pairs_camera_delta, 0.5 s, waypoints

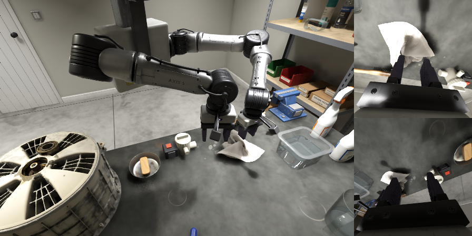R 122 55 562, 4 78 62, -100 0 7, 57. L 299 65 752, 4 78 63, -92 27 -27, 37. Base. Camera 1468, -5 -78 -63

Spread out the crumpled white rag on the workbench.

R: position x=+47 y=+22 z=+116 rotation rx=+0.9 ry=+15.3 rz=+12.1 grip=-16 | L: position x=+81 y=-1 z=+15 rotation rx=-0.1 ry=-3.1 rz=-2.9 | base forward=+0 left=+0 turn_left=+0.0
